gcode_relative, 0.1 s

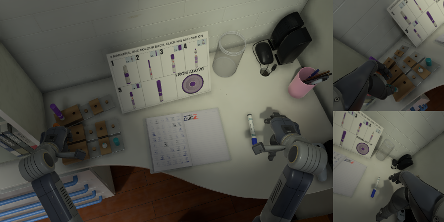R 457 -129 206, 0 0 -100, 100 0 0, 96, tips 15 -12 123, 21 106 124, 4 106 125, -13 107 122, -28 104 102. L 419 513 117, 1 -2 -100, -98 -18 -1, 23, tips 15 -28 124, 23 -66 125, 6 -66 125, -10 -40 66, -21 -39 59. Base. Camera 137 178 1132, 39 1 -92, 7 -100 1

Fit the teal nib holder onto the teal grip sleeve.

T2 G91 G1 X7.2 Y-19.6 Z-1.7 A0.2 B0.1 C0.0 S19.5
